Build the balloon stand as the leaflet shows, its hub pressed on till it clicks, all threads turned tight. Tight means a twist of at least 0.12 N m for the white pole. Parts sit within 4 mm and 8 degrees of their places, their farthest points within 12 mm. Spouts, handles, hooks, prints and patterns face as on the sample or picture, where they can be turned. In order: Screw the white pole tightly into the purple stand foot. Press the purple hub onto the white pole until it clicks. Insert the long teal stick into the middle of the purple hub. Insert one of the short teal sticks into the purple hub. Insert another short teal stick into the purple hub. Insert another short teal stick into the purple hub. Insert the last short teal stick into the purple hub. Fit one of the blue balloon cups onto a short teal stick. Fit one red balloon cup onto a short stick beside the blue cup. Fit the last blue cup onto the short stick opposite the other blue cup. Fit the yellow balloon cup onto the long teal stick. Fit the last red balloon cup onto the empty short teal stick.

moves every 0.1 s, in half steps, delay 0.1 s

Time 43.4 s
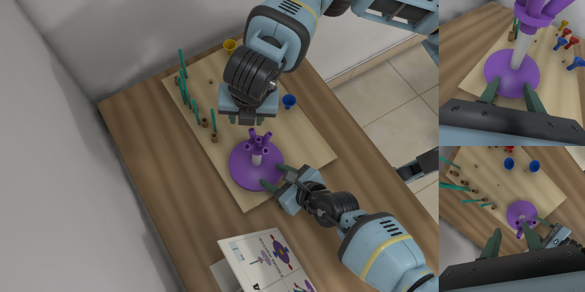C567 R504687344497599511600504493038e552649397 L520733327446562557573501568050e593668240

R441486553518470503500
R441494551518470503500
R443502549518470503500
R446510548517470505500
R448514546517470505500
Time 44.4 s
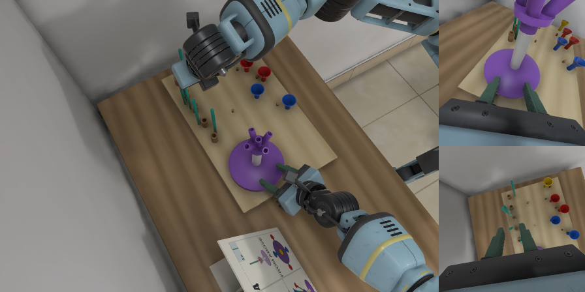C567 R476686371476590536587503550032e551650395 L520733327446562557573501568050e593668240

R474518522510482502500
R484512512506490501500
R491508505
hold
hold
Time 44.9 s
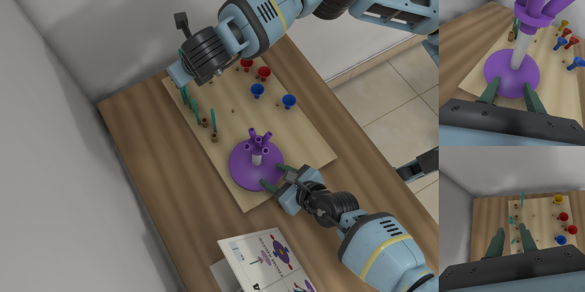C567 R471690377469587539579500562032e551652397 L520733327446562557573501568050e593668240

hold
R491516507
R484532512498498500500
R481544517
R481546519
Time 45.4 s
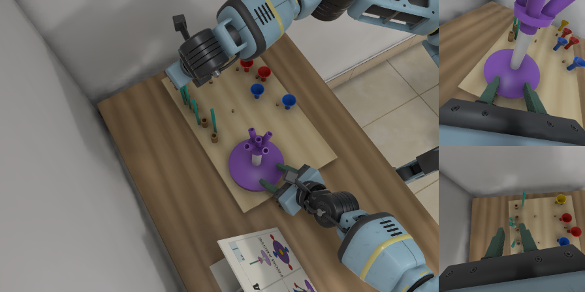C567 R469694378469587538578500562032e550654398 L520733327446562557573501568050e593668240

R483540517
R486532512
R491518507
hold
hold
